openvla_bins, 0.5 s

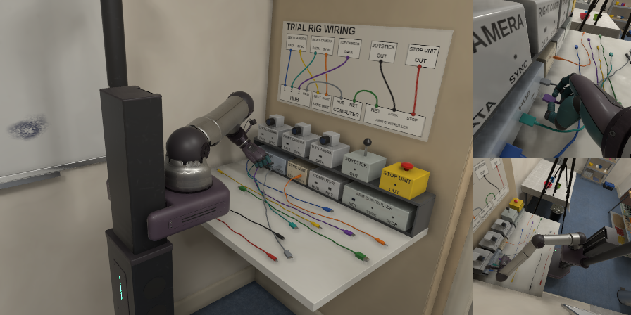R 131 39 1680, 37 70 61, 62 30 -72, 3, tips 18 36 106, 18 63 108, 7 45 63, -10 43 56, -22 42 51. Base. Camera 683, 4 -93 -36

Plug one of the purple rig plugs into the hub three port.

129 128 128 128 128 128 0 128 128 128 128 128 128 128 128 128 128 128 128 128 128 128 128 128 128
